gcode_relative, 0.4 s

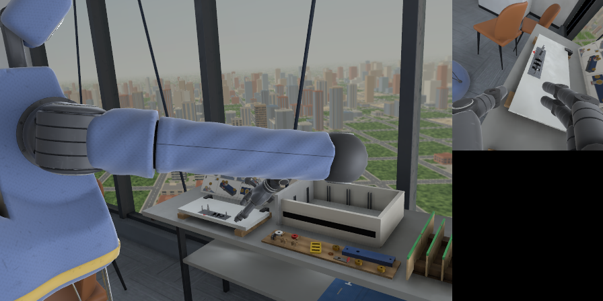R 778 36 106, -10 73 -68, 89 37 26, 67, tips 0 -52 177, 15 38 178, -15 37 178. Base. Camera -163 -959 684, 64 73 -23, 74 -67 -8

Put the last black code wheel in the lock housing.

G91 G1 X5.4 Y-40.6 Z-6.7 A0.0 B0.0 C0.0 S37.6
M100 (thumb) 0.0 16.3 0.0
M100 (index) 0.0 -7.3 0.1
M100 (middle) 0.0 -7.2 0.1
